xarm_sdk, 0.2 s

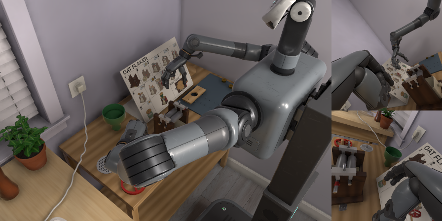R 562 -122 188, -21 14 -97, 47 88 3, 76, tips 16 0 124, 28 93 125, 6 93 125, -13 40 67. L 390 247 260, 31 -57 -77, -38 67 -64, 0, tips 23 -44 80, 24 -48 124, 6 -44 75, -13 -40 67. Base. Camera -179 725 1090, 50 -52 -69, -72 -69 0
right.set_servo_cartesian([562.3, -122.1, 187.5, 178.3, -14.6, 152.5])
right.set_gripper_position(677)
right.move_thumb(16.3, 0.0, 123.6)
right.move_index(27.7, 92.7, 125.2)
right.move_middle(5.6, 93.0, 125.1)
right.move_ring(-13.1, 40.1, 66.5)
left.set_servo_cartesian([390.4, 246.8, 259.9, -140.0, -0.6, -151.0])
left.set_gripper_position(0)
left.move_thumb(23.3, -44.2, 80.3)
left.move_index(23.5, -47.8, 124.0)
left.move_middle(5.6, -43.9, 74.8)
left.move_ring(-13.1, -40.3, 66.8)
base.move(0.0, 0.0, 0.0)

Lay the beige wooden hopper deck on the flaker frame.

right.set_servo_cartesian([575.8, -151.3, 171.1, 178.3, -14.6, 143.0])
right.move_thumb(16.5, 0.0, 123.7)
right.move_index(28.2, 92.9, 125.2)
right.move_middle(5.6, 93.3, 125.1)
right.move_ring(-13.4, 40.8, 65.8)
left.set_servo_cartesian([390.5, 246.6, 259.9, -140.0, -0.6, -151.0])
left.move_thumb(23.3, -44.7, 80.0)
left.move_index(23.6, -46.9, 123.8)
left.move_middle(5.6, -43.3, 75.1)
left.move_ring(-13.0, -39.8, 66.3)
